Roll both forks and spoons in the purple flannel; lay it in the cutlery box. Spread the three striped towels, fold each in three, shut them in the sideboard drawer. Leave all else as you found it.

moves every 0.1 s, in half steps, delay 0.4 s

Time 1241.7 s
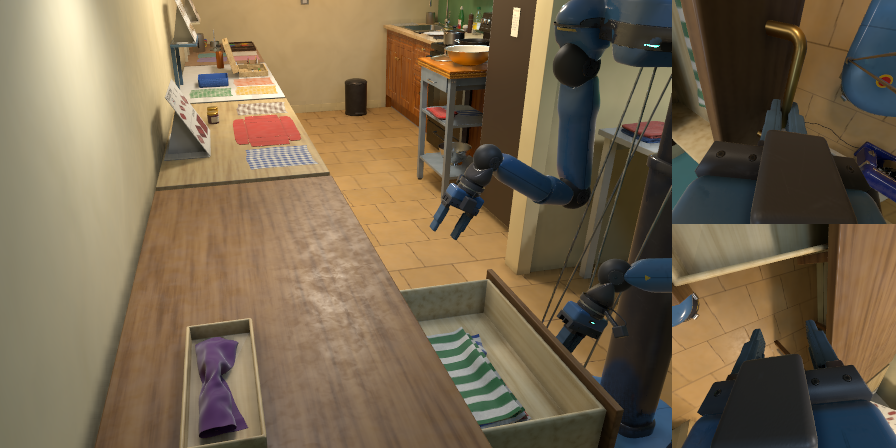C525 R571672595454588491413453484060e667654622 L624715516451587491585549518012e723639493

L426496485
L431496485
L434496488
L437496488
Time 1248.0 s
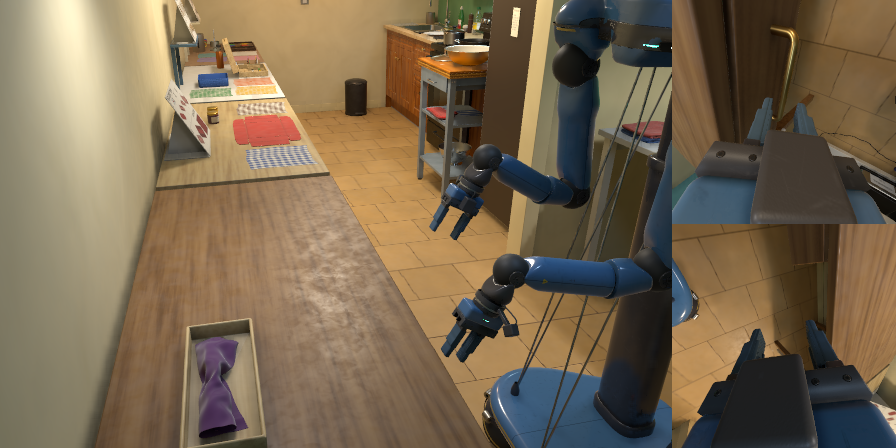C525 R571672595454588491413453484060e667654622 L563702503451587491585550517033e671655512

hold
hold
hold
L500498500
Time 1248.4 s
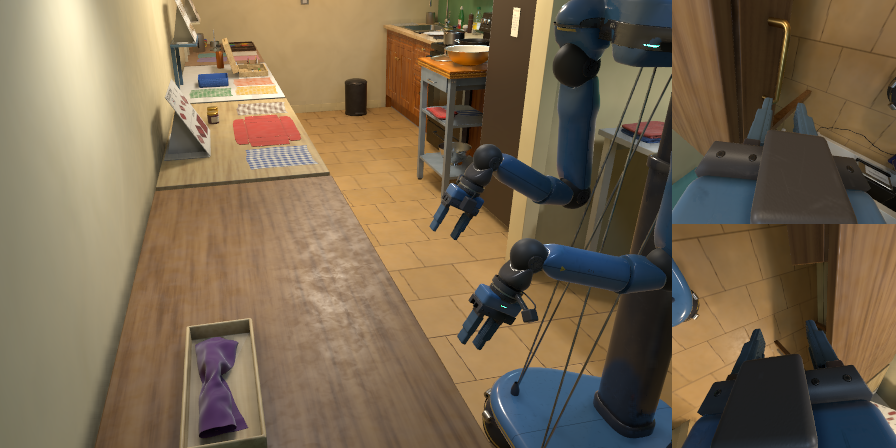C525 R571672595454588491413453484060e667654622 L570694502452587491585549517033e677655512

L498498499
hold
hold
hold
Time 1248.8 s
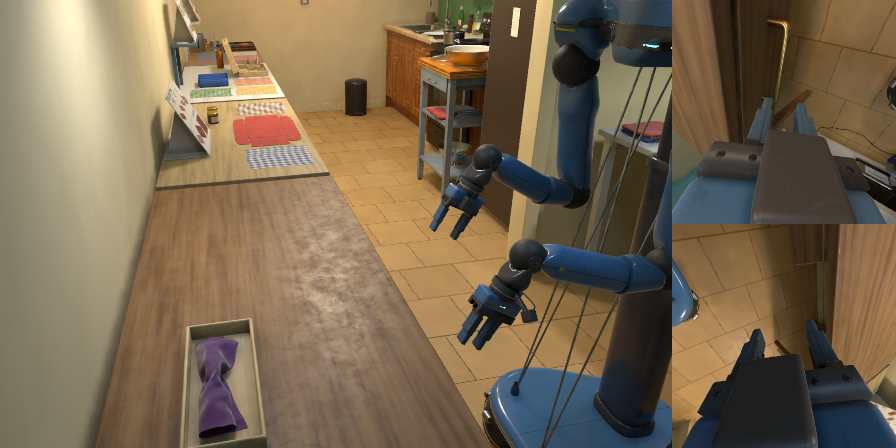C525 R571672595454588491413453484060e667654622 L570694502452587491586549517033e677655512

R500500500500500500534 L527474498501500498540
L553448492501500498540
L559440492501500498540
L558444493500500497540
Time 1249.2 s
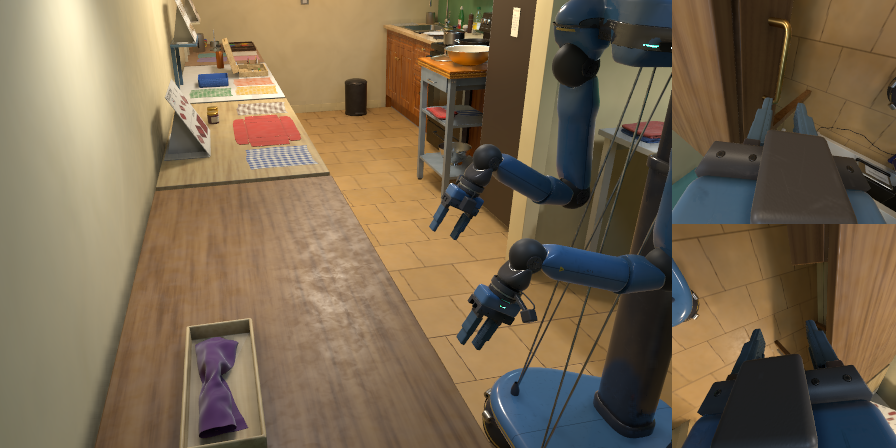C525 R571672595454588491413453484060e667654622 L569694502452587491586549517033e677655512

L553450492500500497540
L545458494501500498540
L532470497
L520482497
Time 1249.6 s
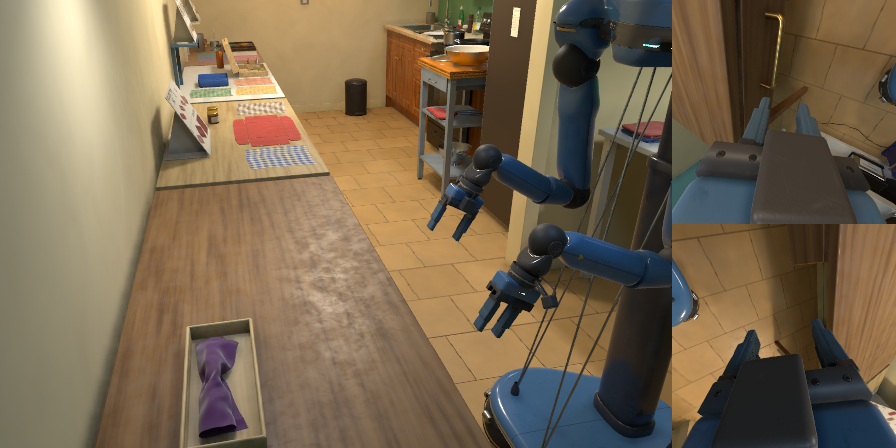C525 R571672595454588491413453484090e667654622 L582682500453588491586548517054e685655513

L508492499
hold
hold
hold
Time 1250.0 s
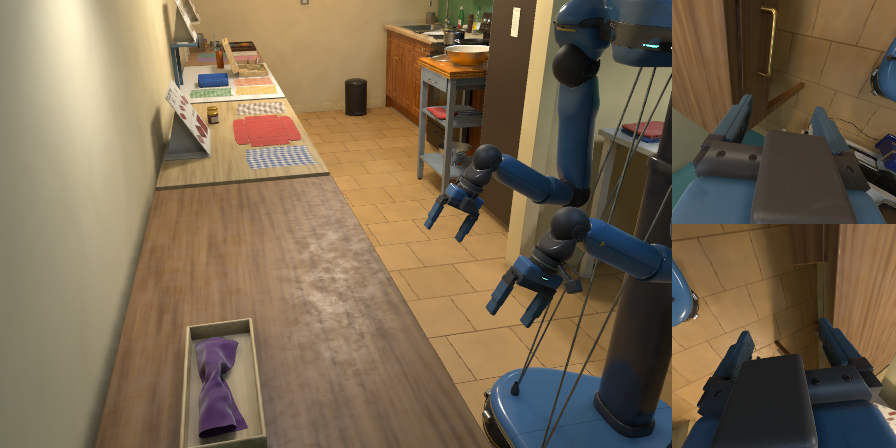C525 R571672595454588491413453484094e667654622 L589675499453588492586547517094e690654514

hold
hold
hold
hold
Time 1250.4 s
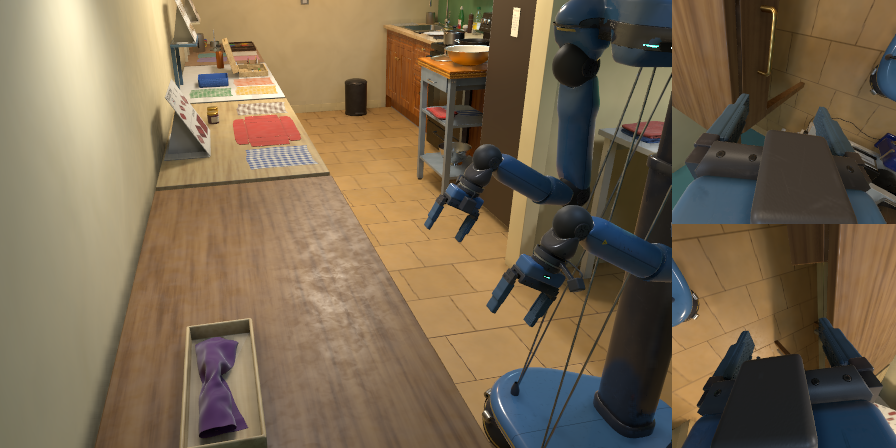C525 R571673595454588491413453484094e667654622 L589675499454588492587547517094e690654514

hold
hold
hold
hold
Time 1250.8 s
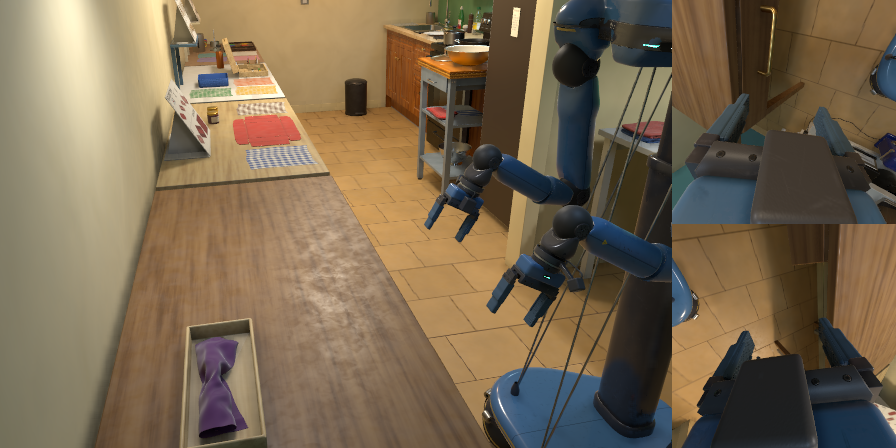C525 R571672595454588491413453484094e667654622 L590675499454588492587547517094e690654514

done
